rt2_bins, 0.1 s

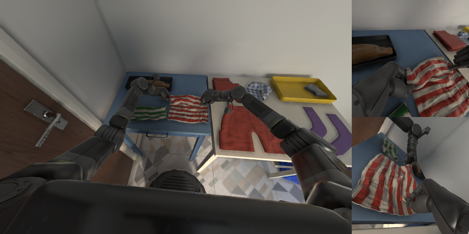R 571 -122 793, 20 25 -95, 32 90 30, 0, tips 13 43 124, 16 53 126, 6 45 63, -10 42 56, -22 42 51. L 573 83 794, -33 -66 -67, -94 16 31, 0, tips 14 -44 122, 17 -53 124, 7 -45 62, -10 -43 56, -22 -42 51. Base. Head 5 55. Camera 83 6 1373, 54 5 -84, 9 -100 0

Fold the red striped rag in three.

0 127 126 129 128 127 128 255 128 128 128 128 128 128 128 128 128 128 128 128 128 128 128 128 128 128 128 128 128 255 128 128 128 128 128 128 128 128 128 128 128 128 128 128 128 128 128 128 128 128
